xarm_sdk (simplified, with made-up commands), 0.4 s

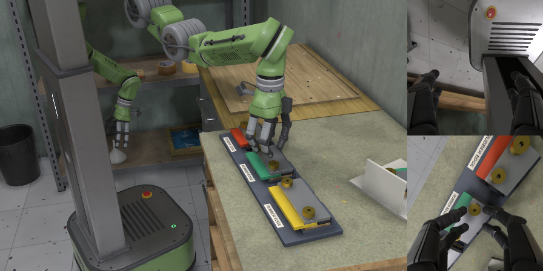R 146 -707 927, 0 0 -100, 95 30 0, 27, tips 18 -21 146, 18 22 147, -18 21 146, -18 -20 146. L 59 189 552, -42 0 -91, 0 -100 0, 126, tips 18 74 147, 18 -74 147, -18 -74 147, -18 74 147. Base. Camera -415 -1376 1465, 43 75 -50, 85 -53 -5
right.set_servo_cartesian([145.7, -706.6, 926.6, 180.0, -0.2, 107.6])
right.set_gripper_position(183)
right.move_thumb(18.2, -21.5, 146.3)
right.move_index(18.4, 21.7, 146.6)
right.move_middle(-18.4, 20.9, 146.3)
right.move_ring(-18.4, -20.4, 146.1)
left.set_servo_cartesian([58.6, 188.5, 552.2, -179.9, 24.9, 0.0])
left.set_gripper_position(850)
left.move_thumb(18.4, 74.0, 146.6)
left.move_index(18.4, -74.1, 146.5)
left.move_middle(-18.4, -74.1, 146.5)
left.move_ring(-18.4, 74.1, 146.5)
base.move(0.0, 0.0, 0.0)

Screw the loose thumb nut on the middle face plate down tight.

right.set_servo_cartesian([156.8, -695.8, 926.8, 179.9, -0.2, 160.9])
right.set_gripper_position(187)
right.move_index(18.4, 21.8, 146.5)
right.move_middle(-18.4, 21.2, 146.4)
right.move_ring(-18.4, -20.8, 146.2)
left.set_servo_cartesian([58.7, 188.7, 552.1, -179.9, 24.9, 0.0])
base.move(0.0, 0.1, 0.0)
